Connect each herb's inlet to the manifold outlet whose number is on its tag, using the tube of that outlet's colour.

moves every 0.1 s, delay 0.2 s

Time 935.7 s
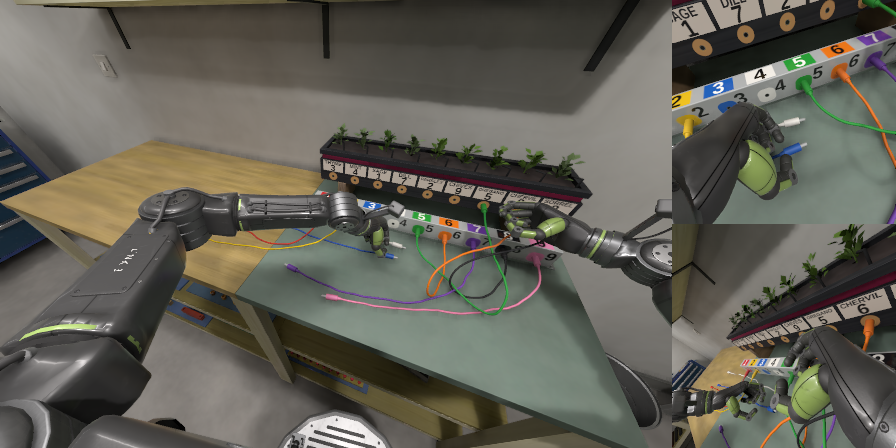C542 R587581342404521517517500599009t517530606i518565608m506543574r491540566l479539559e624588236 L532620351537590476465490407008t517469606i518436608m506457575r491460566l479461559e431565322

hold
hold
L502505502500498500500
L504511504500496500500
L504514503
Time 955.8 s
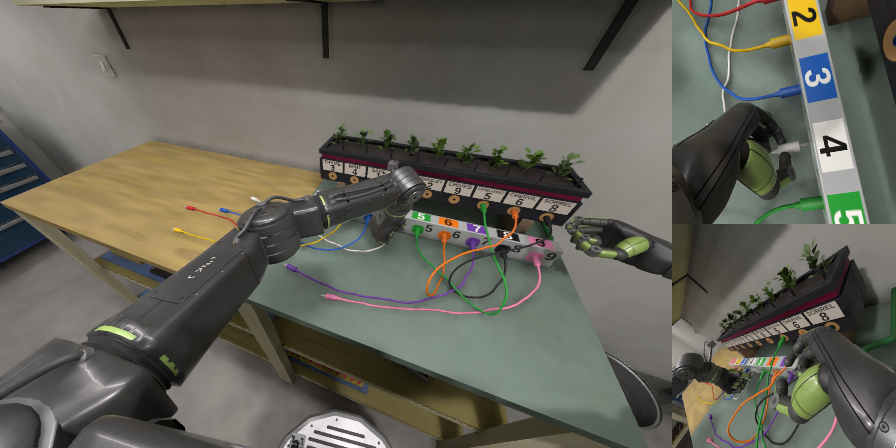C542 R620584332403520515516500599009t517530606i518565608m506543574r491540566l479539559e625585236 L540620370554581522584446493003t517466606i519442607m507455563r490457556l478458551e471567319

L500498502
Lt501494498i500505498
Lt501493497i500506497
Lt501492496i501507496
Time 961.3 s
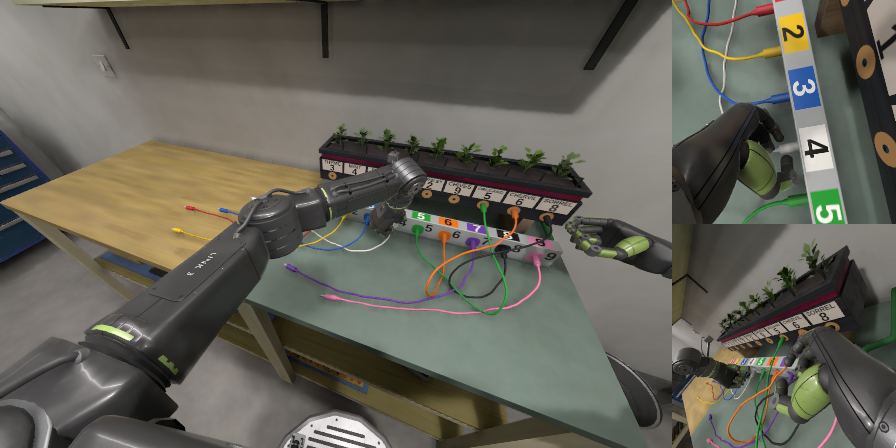C542 R620584332403520515515500599009t517530606i518565608m506543574r491540566l479539559e625585236 L539614372555579526583445491010t518470606i517435608m506456575r490459566l479461559e467563321

hold
hold
hold
hold
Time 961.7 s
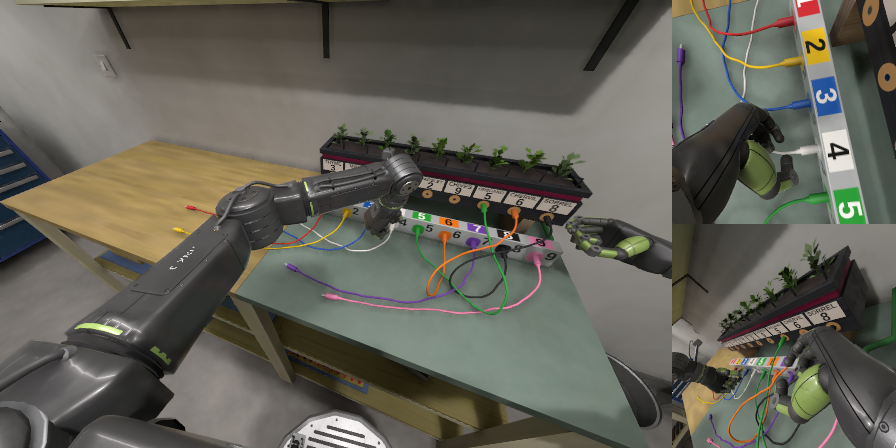C542 R620584333403520515516500599009t517530606i518565608m506543574r491540566l479539559e626585236 L536611368555579525583445492009t518470606i518436608m506457574r490460566l479461559e462563322

hold
L494491491
L490485485501501499500
L486485490505506497500
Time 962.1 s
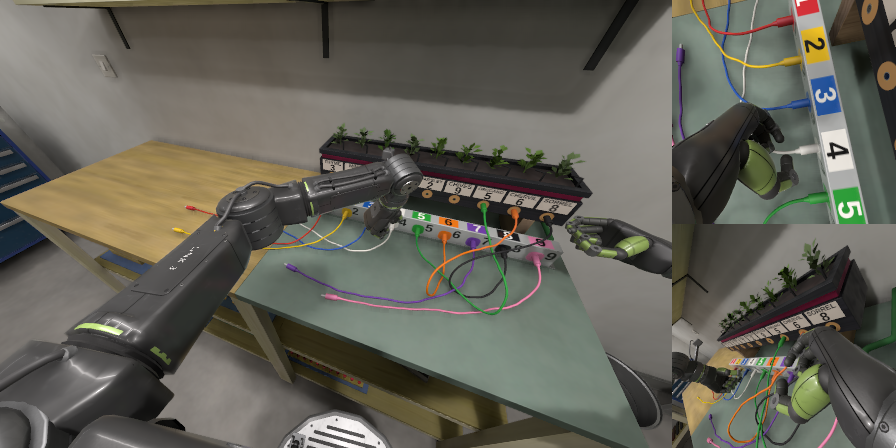C542 R620584332403520515515500599009t517530606i518565608m506543574r491540566l479539559e626585236 L535609366555579525583445491009t518470606i518436608m506457574r490460566l479461559e461562322

L484488498508511495500
L484490502509513493500
R497499499 L484491504509514493500
R488500498 L484492505509514493500
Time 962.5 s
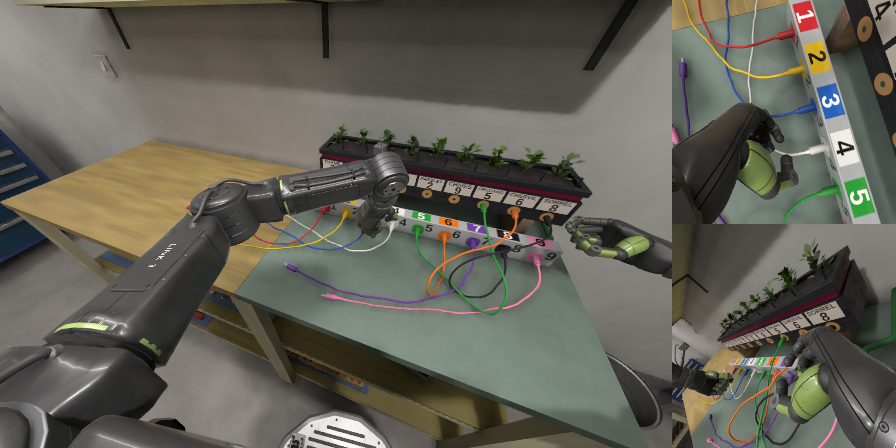C542 R620584333403520515516500599009t517530606i518565608m506543574r491540566l479539559e626585236 L530605365564573525577441475009t518470606i518436608m506457574r490460566l479461559e447563324

R476500497 L485492506510514493500
R462500495500500498500 L484492506510514493500e465503495
R454501494499500497500 L484493507510514492500e465504493
R450501493498499494500 L484493507510514492500e468505492
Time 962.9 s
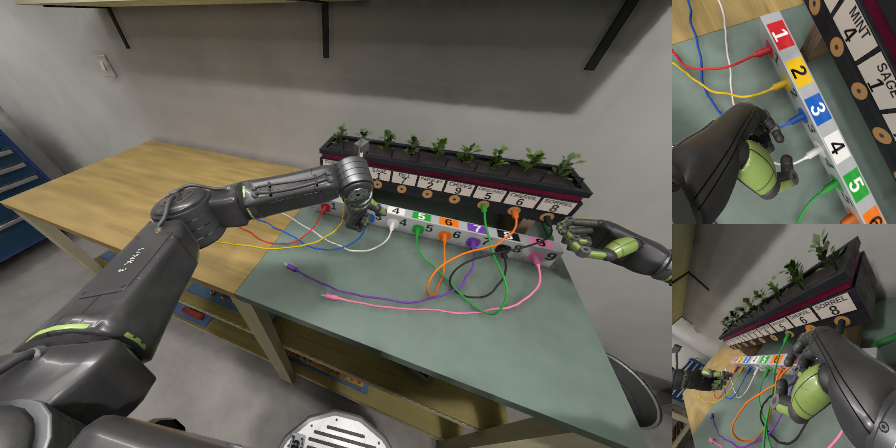C542 R611585332404521515516500599009t517530606i518565608m506543574r491540566l479539559e626586230 L524601367576562520562439451009t518470606i518436608m506457574r490460566l479461559e431564322

R451501494498498491500 L485493507509514493500
R451501494498498489500 L485493508510514493500
R451500494497499488500 L485493508510514493500
R451499494497499489500 L485493508510514493500
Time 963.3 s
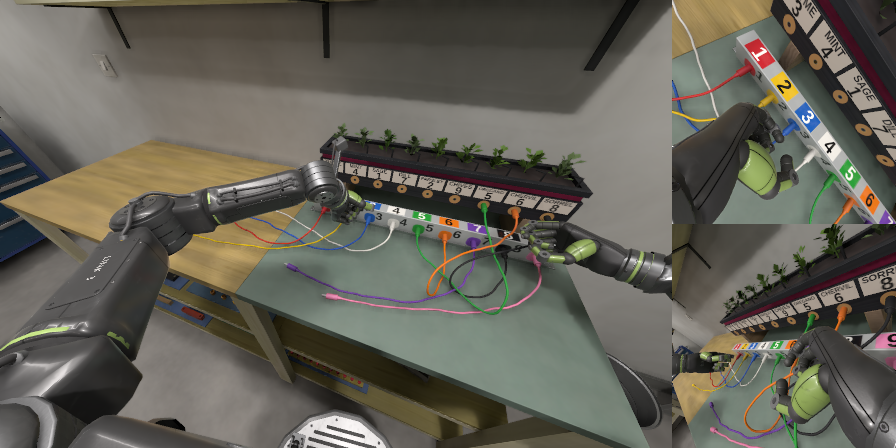C542 R590586329407534513514501599009t517530606i518565608m506543574r491540566l479539559e628582224 L518598370586551511543442431009t518470606i518436608m506457574r490460566l479461559e418567318

R450498493498498489500 L485493508509514493500
R451499494498498489500 L485494507509514493500
R451499494497499489500 L485494507510514493500
R450499494497498489500 L485494508510514493500
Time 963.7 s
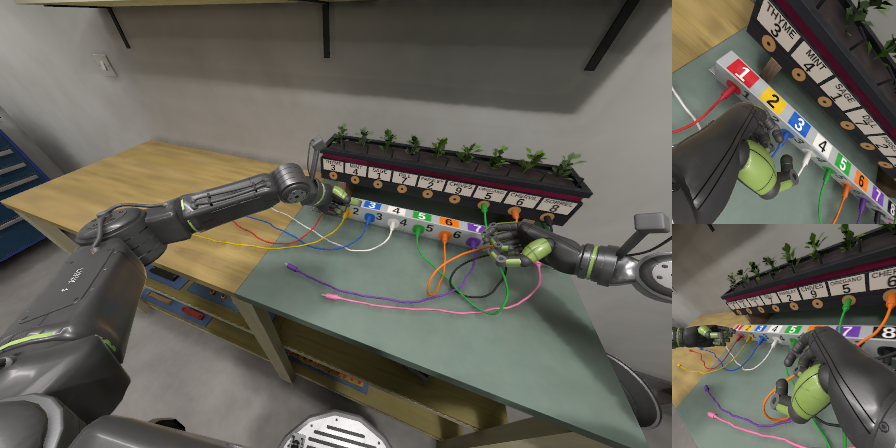C542 R569587327414550509512503599009t517530606i518565608m506543574r491540566l479539559e630577226 L513595374591541498520450416009t518470606i518436608m506457574r490460566l479461559e409569313

R451499494497498489500 L486493508509514493500
R450500494497499488500 L486493508510514493500
R451502495497499488500 L486493508510514493500
R452504495497499489500 L486493508510514493500
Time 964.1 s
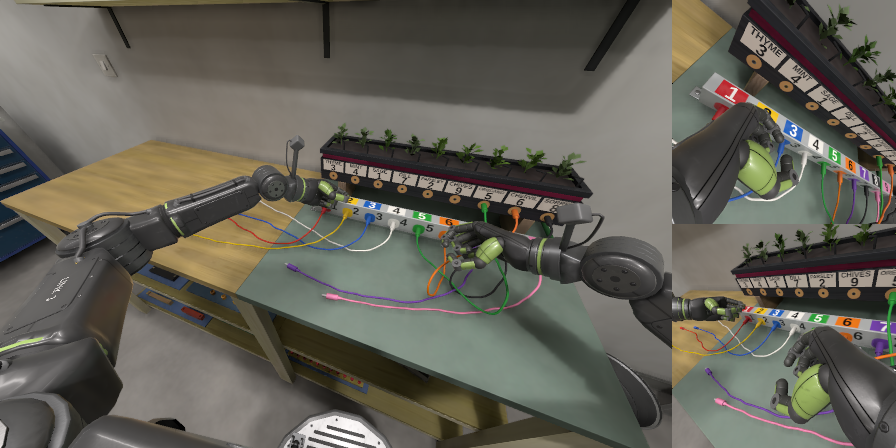C542 R547587324424564505511505599009t517530606i518565608m506543574r491540566l479539559e627581240 L507592377593532484497462408009t518470606i518436608m506457574r490460566l479461559e404572310

R452506494498499489500 L486493507510515493500
R453509494498498488500 L487493506510515492500
R453512494497498488500 L487493506510515492500
R454516494497498488500e462503547 L487493507511514493500
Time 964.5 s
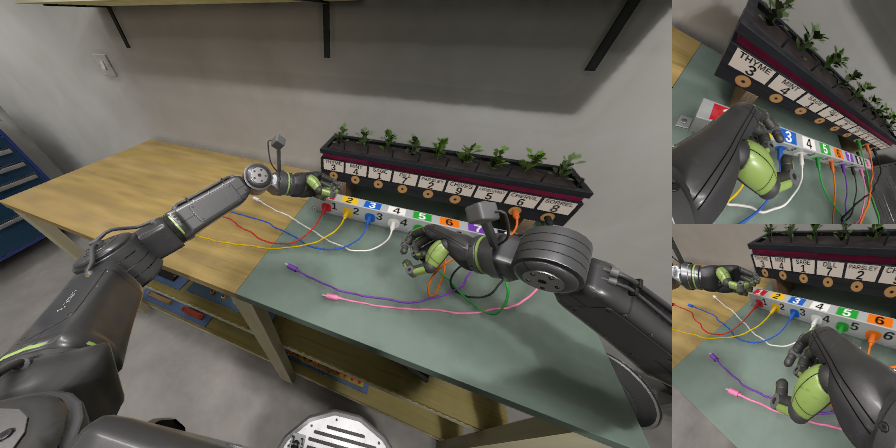C542 R527591322436576501510507599009t517530606i518565608m506543574r491540566l479539559e616587262 L500589380591525468474477406009t518470606i518436608m506457574r490460566l479461559e408581309

R457520494498499489500 L487493507510514493500
R460524494498499489500 L486492507509513494500
R463528495497498489500 L485492508509511494500
R470532496498499493500 L484491508506507496500
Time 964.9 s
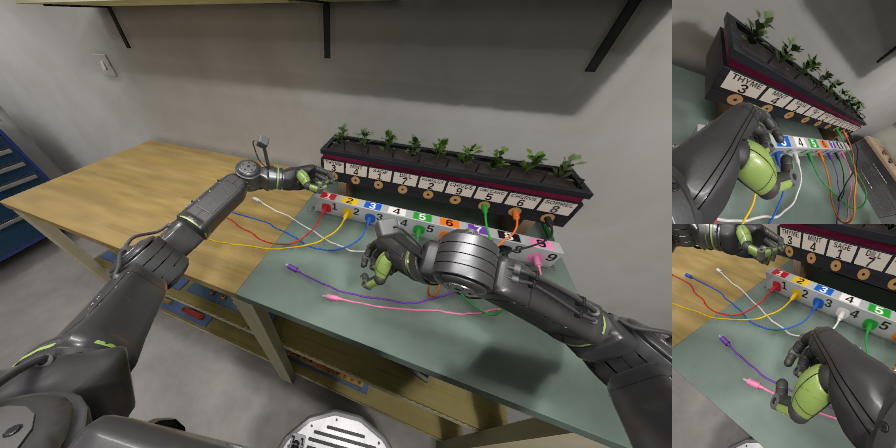C542 R508601319449586497510510599009t517530606i518565608m506543574r491540566l479539559e599589280 L494587383586521453453494412009t518470606i518436608m506457574r490460566l479461559e418583313

R480534496500500497500 L485491507
R491530496e496514494 L491493504
R498522497 L498496500
R502512499
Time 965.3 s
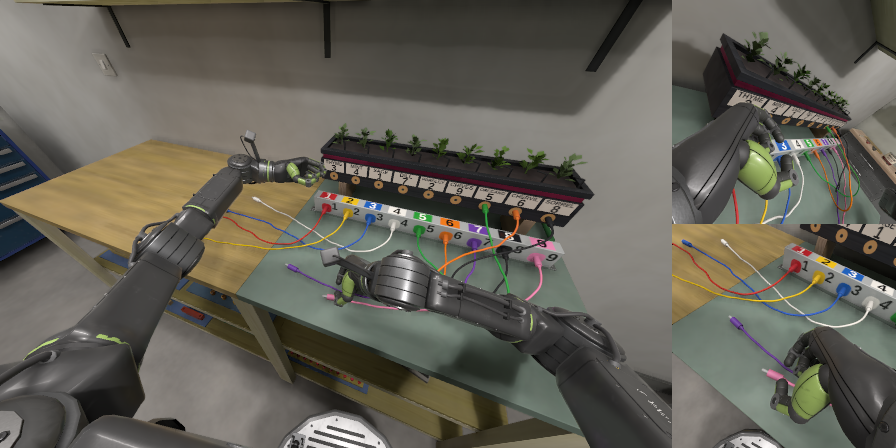C542 R499615318456590495509510599009t517530606i518565608m506543574r491540566l479539559e590595282 L488583387584520449448501415009t518470606i518436608m506457574r490460566l479461559e423579316

hold
hold
R500498499
hold
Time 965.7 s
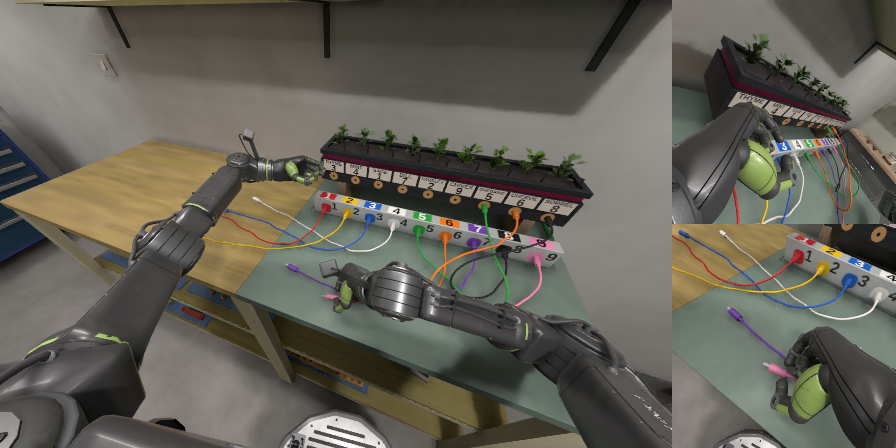C542 R499618318456589495509510599009t517530606i518565608m506543574r491540566l479539559e590597281 L488583387583521449448500415009t518470606i518436608m506457574r490460566l479461559e423578317

hold
R502499499 L501499498
L502499498
R502498499
L502499498
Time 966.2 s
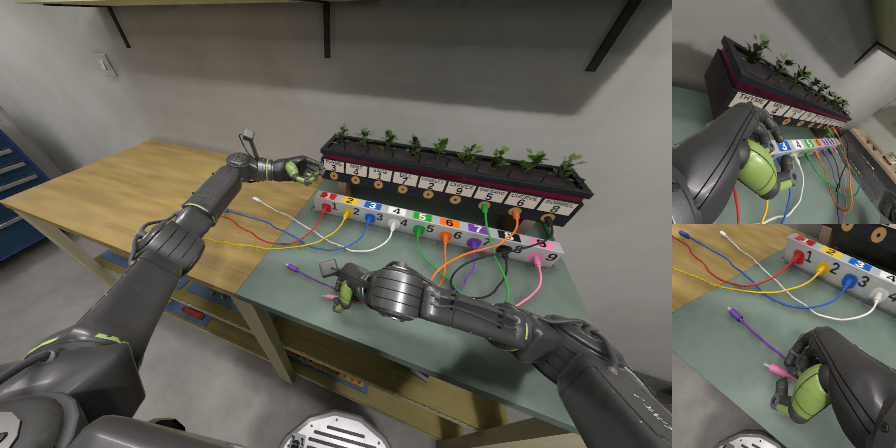C542 R499618318456589495510510599009t517530606i518565608m506543574r491540566l479539559e590597281 L488584387583521449448500415009t518470606i518436608m506457574r490460566l479461559e423579317

R501499499
hold
R500502501500501500500
R500507505500505500500
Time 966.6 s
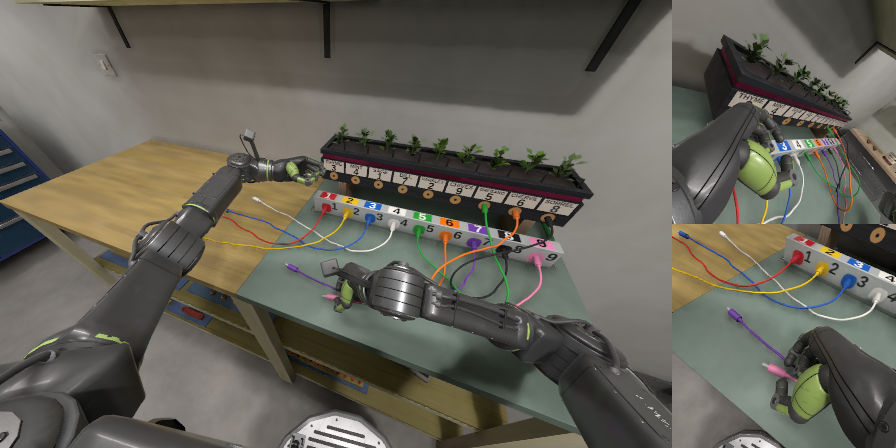C542 R499618318456589495509510599009t517530606i518565608m506543574r491540566l479539559e590596281 L488584387583521449448500415009t518470606i518436608m506457574r490460566l479461559e423579316

R499512506500507500500
R499515504500506500500
R500516501500504500500
R501513500
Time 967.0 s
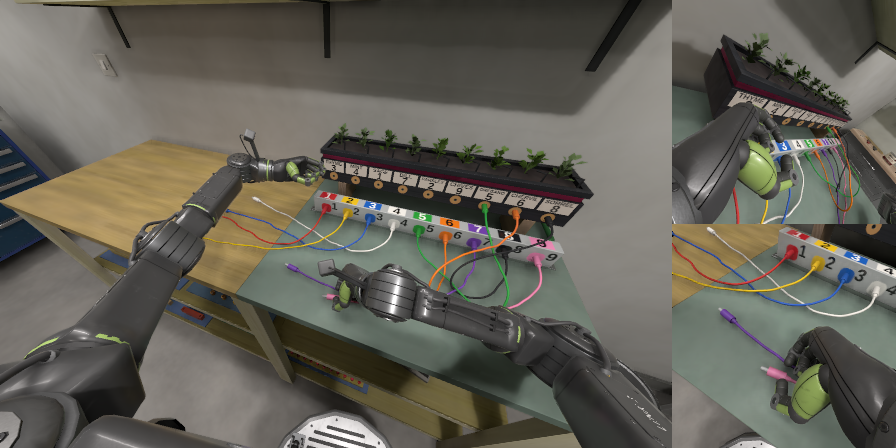C542 R498623321455589498517511598009t517530606i518565608m506543574r491540566l479539559e588599280 L488584387583521449448500415009t518470606i518436608m506457574r490460566l479461559e423579316

R501508499
hold
Ri499501503
R501505497i499502503
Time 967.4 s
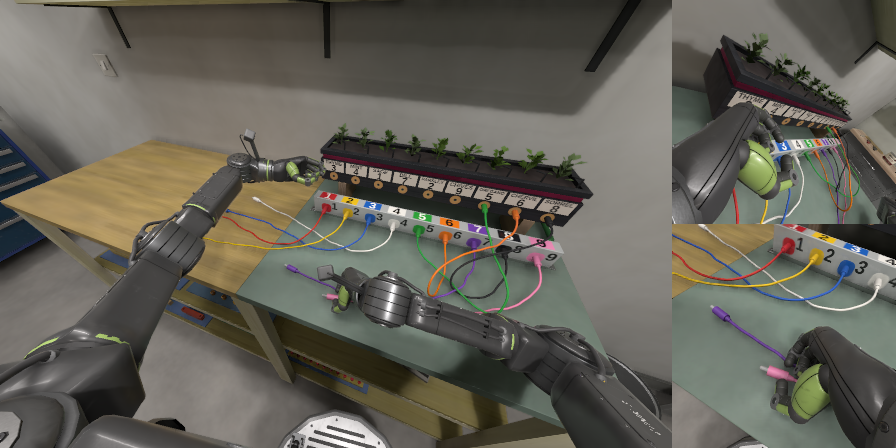C542 R498626322455589500519509598008t517530606i518563605m506543574r491540566l479539559e588601279 L488584387583521449448500415009t518470606i518436608m506457574r490460566l479461559e423579317

Ri499502504
Rt500501500
Rt500505500i500498502
R501503497i500497502
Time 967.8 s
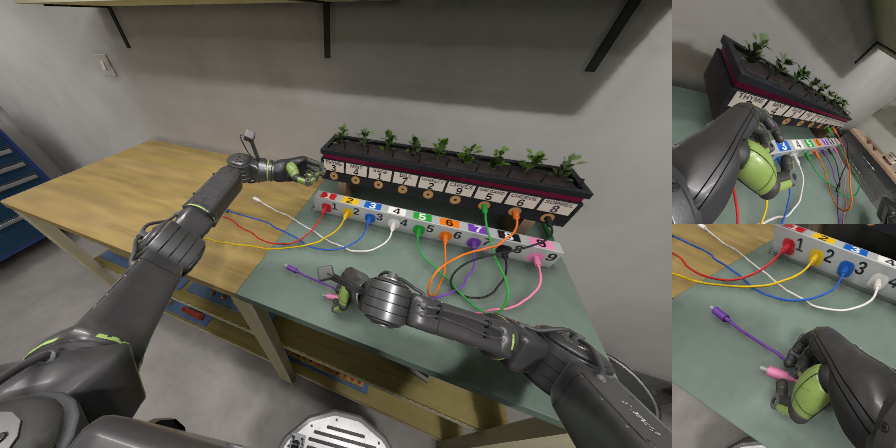C542 R498626322455589500519509598007t517530606i518562606m506543574r491540566l479539559e588601279 L488584387583521449448500415009t518470606i518436608m506457574r490460566l479461559e423579317

Rt500504500
R500502497i500496501
R500501497t500497500i500496500
R500500497t500500499i500498499m500500499
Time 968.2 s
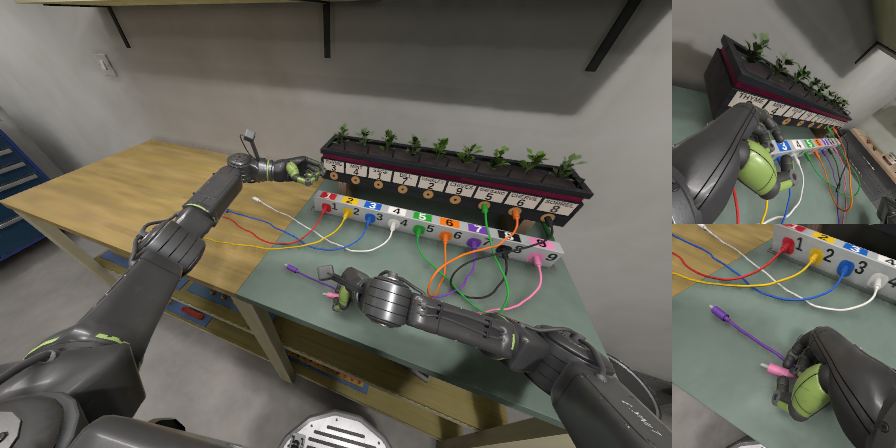C542 R499626322455589500519510598002t517535606i518560608m506543574r491540566l479539559e588601279 L488584387583521449448500415009t518470606i518436608m506457574r490460566l479461559e423579317

R500500497t501505497i501494497m500500497r499500497l500501498
Rt501510496i501492496l501500497
Rt501509496m500500497r500500497l501501497
Ri502492496m500500497r500500497l501501498
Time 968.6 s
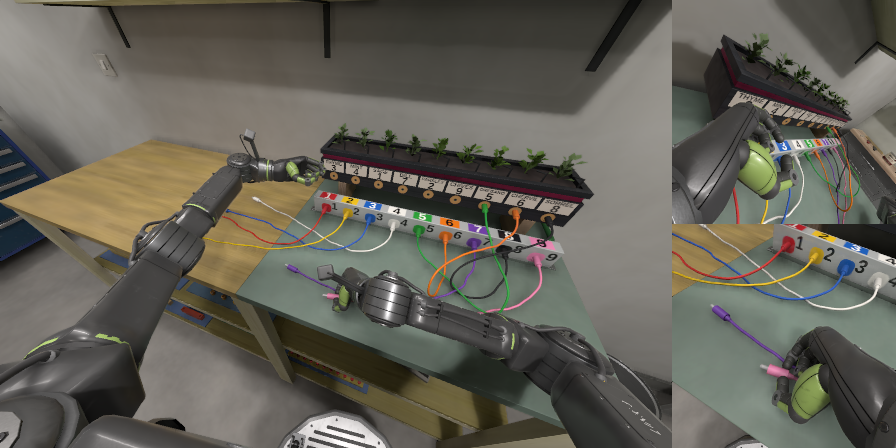C542 R499626321455590499519510598001t518534606i518558607m507543572r490540564l479539558e588601279 L488584387583521449448500415009t518470606i518436608m506457574r490460566l479461559e423579316

Rm500500497l501501498
R500492498t501510495i502490495m500500497r500500497l500500498
R500480499t501511494i501489494m500500497r500500497l500500498e500490509
R502470501500503501500t501509495i501490495m500500497l500500498e499486512
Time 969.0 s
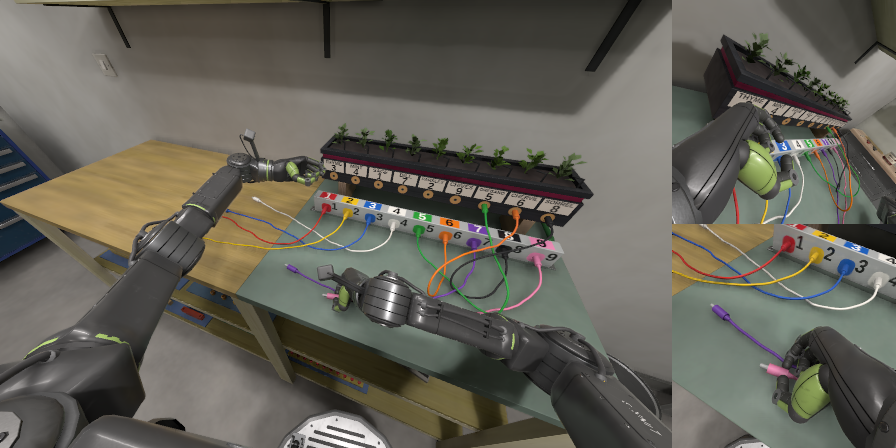C542 R499625321455589499519511598001t518535606i519559608m507543568r490540561l479540555e588601279 L488584387583521449448500415009t518470606i518436608m506457574r490460566l479461559e423579317

R506463502499507502500t500506497i501494497m500500497r500501497l500501498
R511462503498512503500t500504498i501495498m500500497l500501498
R515465505497515504500t500505498i501494497m500501498l500501498
R520469506497517504500t500506497i501493496r500501499
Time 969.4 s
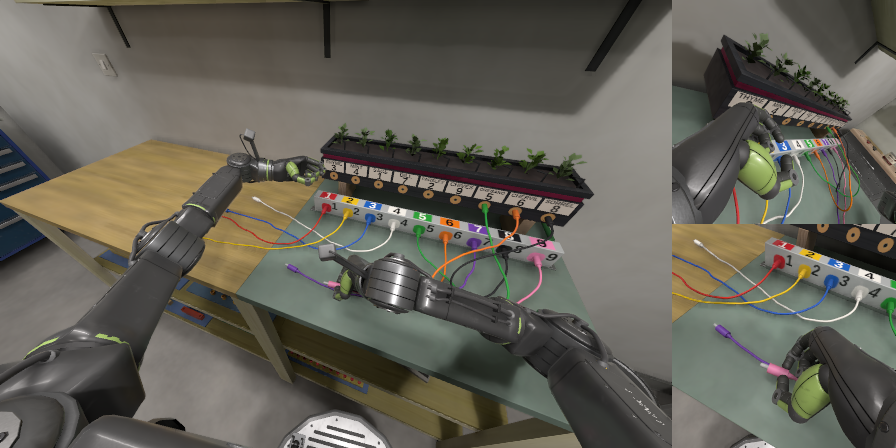C542 R501610322453588502529513595001t518535606i518559608m507543565r490541557l478541552e587595284 L488584387583521449448500415009t518470606i518436608m506457574r490460566l479461559e423579316

R525474505496517504500t500505498i501494497m500501499e507487504
R529479503496517505500m500501499r499501499e517480502
R532482501497517504500i501495498r499501499e524475500
R534484500497518504500e527472497
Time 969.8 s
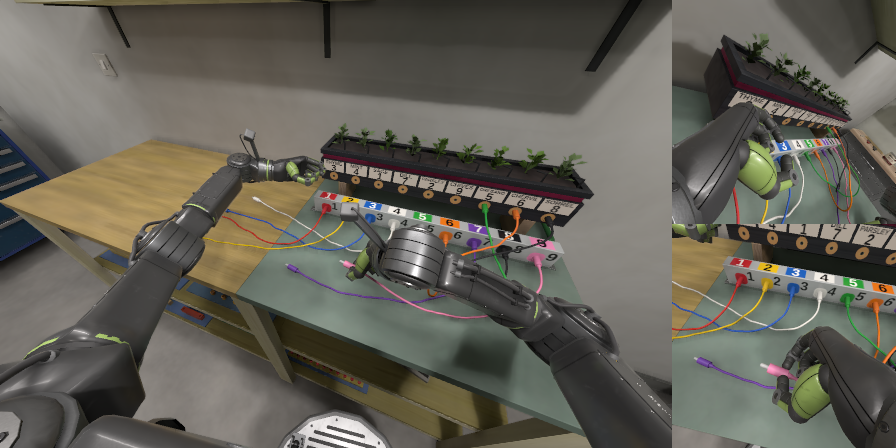C542 R511599325448585510550521584002t518535606i518558608m507545563r490542556l478541551e590589286 L488584387583521449448500415009t518470606i518436608m506457574r490460566l479461559e423579316

R534486499497518504500i501495497e529473493
R535488499496517504500r500501500e528473490
R535489499496517504500e529474487
R535490501497517504500e527473485
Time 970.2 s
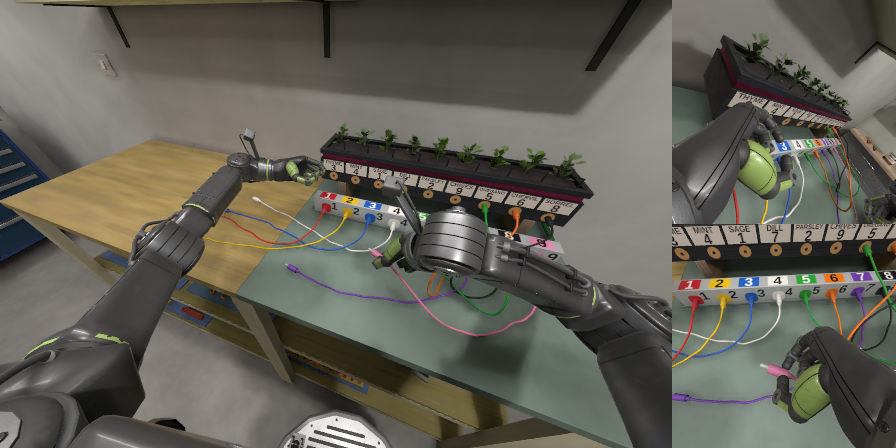C542 R526593325447582520569528566002t517535606i518558608m507545563r490542556l478542551e602577283 L488583387583521449448500415009t518470606i518436608m506457574r490460566l479461559e423579316

R535491503497517504500e524475484
R534491507496517505500
R533492511496518505500
R532494515496518504500
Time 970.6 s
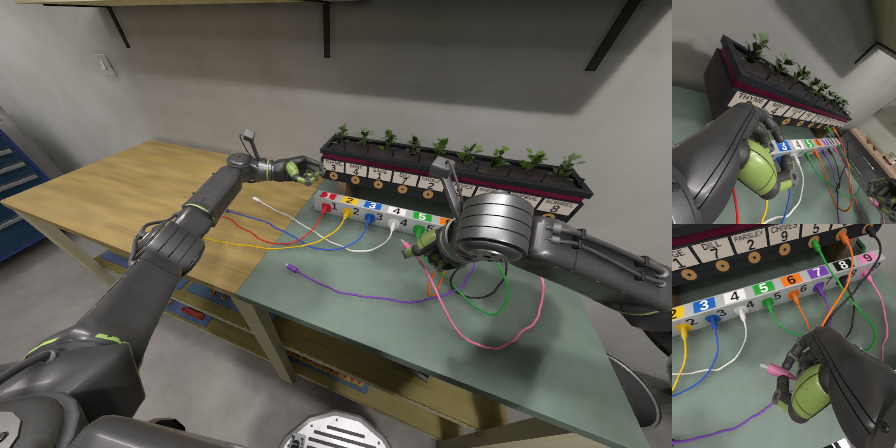C542 R541589328447580530581537545002t517535606i518558608m507545563r490543556l478542551e612567277 L488583387583521449448500415009t518470606i518436608m506457574r490460566l479461559e423579317

R529495518497517504500
R527495521497517504500
R525497524497517504500
R521498526497517504500
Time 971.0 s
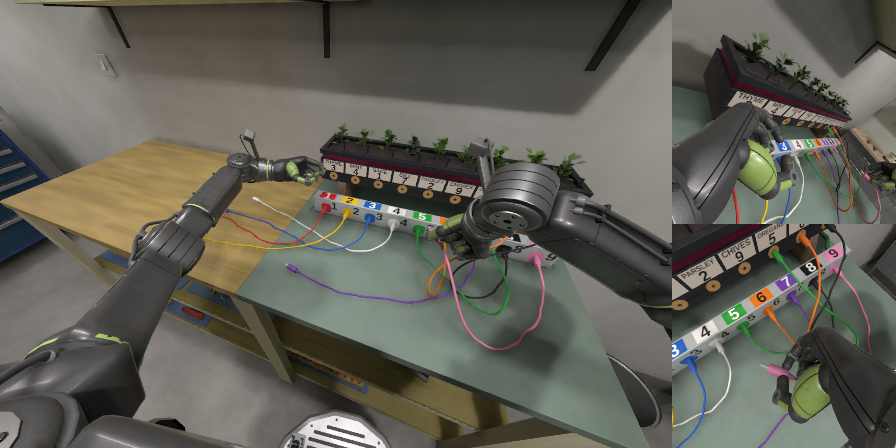C542 R554587337451578539587545520002t517535606i518558608m507545563r490543556l478542551e614567274 L488584387583521449448500415009t518470606i518436608m506457574r490460566l479461559e423579317

R520499529497518504500
R519499530497518503500e490495512
R518501529497517503500t501505497i501494497e489493513
R518502528498517504500t501506497
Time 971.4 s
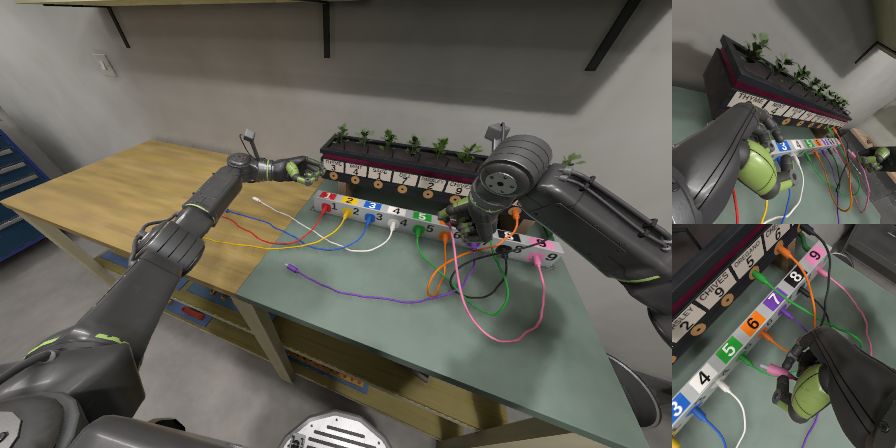C542 R563587350458578547586551494002t517535606i518558608m507545563r490543556l478542551e610566278 L488584387583521449448500415009t518470606i518436608m506457574r490460566l479461559e423579316

R519504528498518504500t501505497
R519509526498515503500
R520517524499511503500t501506497
R517520517499507502500t501508497i502492496
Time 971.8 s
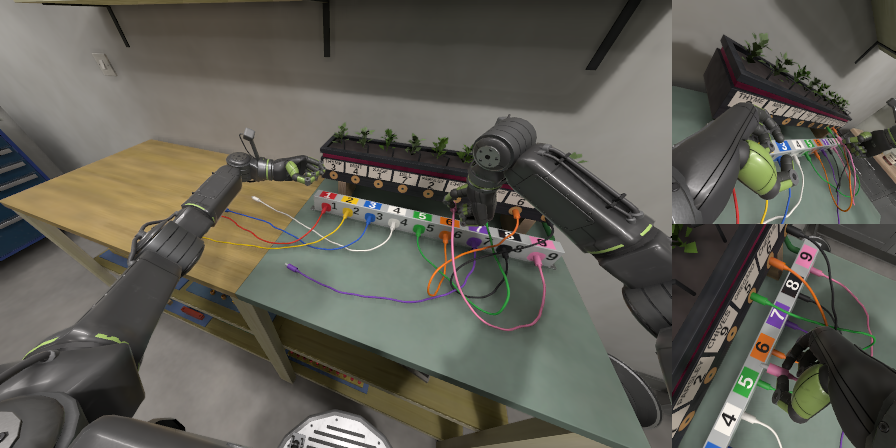C542 R572589363465578553578555471002t518535606i518558608m507545563r490543556l478542551e605564284 L488583387583521449448500415009t518470606i518436608m506457574r490460566l479461559e423579316

R513519510500503500500t501509496i502491495
R508514504t501510495i502490494
Rt500506497i500493496r500500499
Rt500504498i500495498
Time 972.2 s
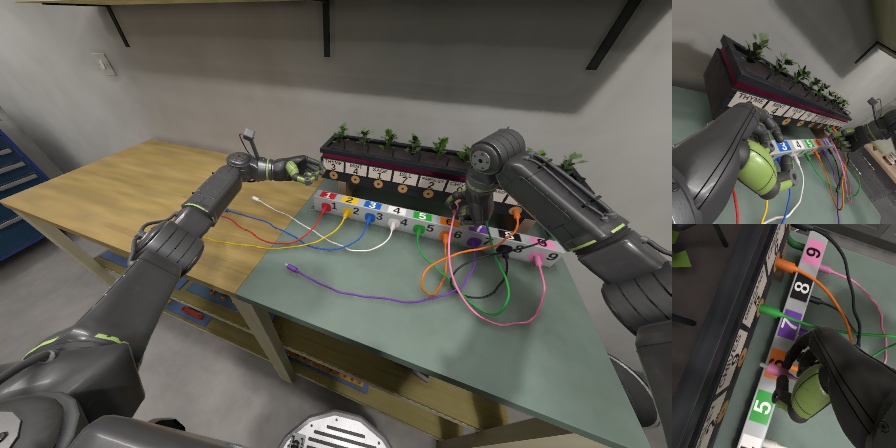C542 R577598368467578554576556466002t518535606i519558608m507545563r490543556l478542551e603567284 L488583387583521449448500415009t518470606i518436608m506457574r490460566l479461559e423579316

hold
hold
Ri501495497
hold
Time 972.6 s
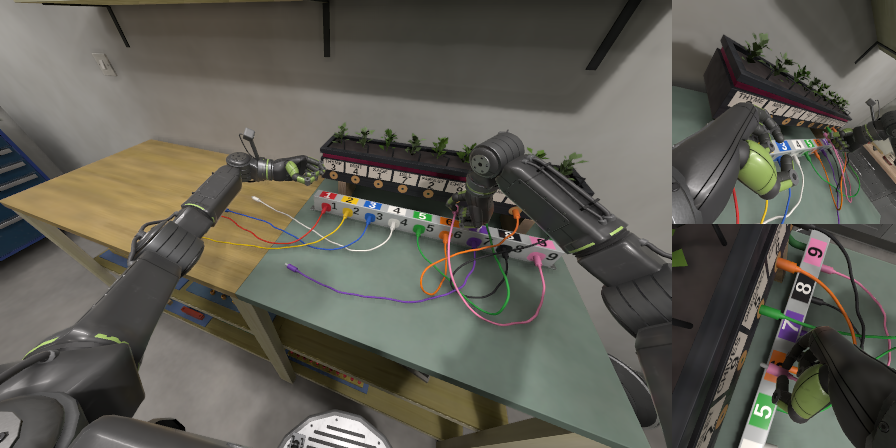C542 R578598369468578554576556466002t518535606i518558608m507545563r490543556l478541551e603567284 L488583387583521449448500415009t518470606i518436608m506457574r490460566l479461559e423579316

R499499499
hold
hold
hold
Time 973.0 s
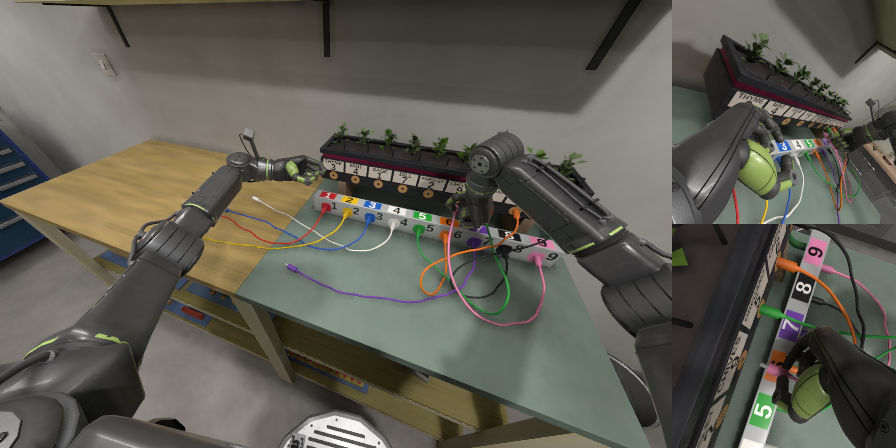C542 R577598369468578554576556466002t518535606i518558608m507545563r490543556l478541551e603567284 L488583387583521449448500415009t518470606i518436608m506457574r490460566l479461559e423579316

R502498504499499501500
R504497510
R504497511499499501500
R504497508
R503497506499500500500
